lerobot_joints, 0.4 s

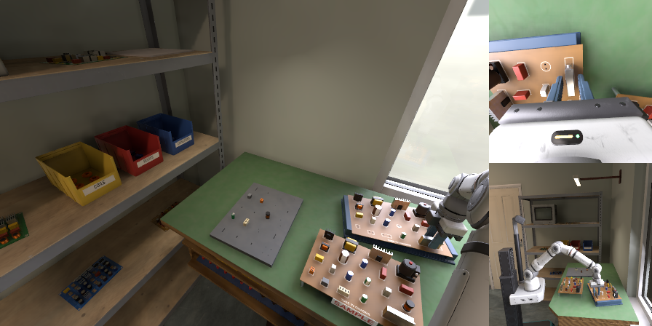R joints 27 43 79 0 58 -115, 629 -284 61, 0 0 -100, -100 2 0, 29. Torso joints 407. Base. Camera 9 176 659, 81 25 -54, 30 -96 0
{"j1.pos": 26.5, "j2.pos": 42.7, "j3.pos": 78.6, "j4.pos": 0.0, "j5.pos": 58.4, "j6.pos": -115.4, "grip.pos": 26, "t1.pos": 406.5, "forward.pos": 0.0, "left.pos": 0.0, "turn_left.pos": 0.0}

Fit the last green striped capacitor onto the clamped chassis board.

{"j1.pos": 26.2, "j2.pos": 41.0, "j3.pos": 78.2, "j4.pos": 0.0, "j5.pos": 60.5, "j6.pos": -115.0, "grip.pos": 26, "t1.pos": 406.6, "forward.pos": 0.0, "left.pos": 0.0, "turn_left.pos": 0.0}
